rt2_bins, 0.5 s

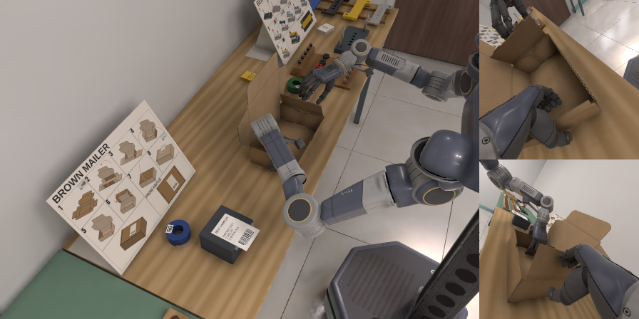R 550 -141 116, 15 51 -85, 36 77 53, 61, tips 15 15 124, 20 99 126, 4 84 125, -12 88 122, -28 85 109. L 537 107 22, -2 14 -99, -19 97 14, 60, tips 15 -8 124, 21 -82 125, 4 -84 125, -13 -80 122, -27 -82 109. Base. Camera 66 928 1063, 41 -54 -74, -80 -59 -2

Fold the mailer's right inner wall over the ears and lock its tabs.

0 135 156 104 78 134 212 112 128 130 128 128 128 128 128 122 128 128 122 128 128 123 128 128 128 128 128 128 128 96 128 128 128 128 128 128 128 128 128 128 128 128 128 128 128 128 128 128
